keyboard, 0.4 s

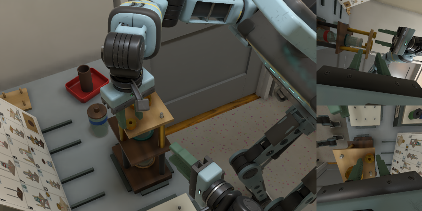R -72 757 619, 0 100 0, -79 0 -61, 36. L 32 794 544, -64 0 77, 1 -100 1, 36. Camera 1066, -1 75 66, 100 1 0

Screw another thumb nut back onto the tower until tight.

R> a1 f12
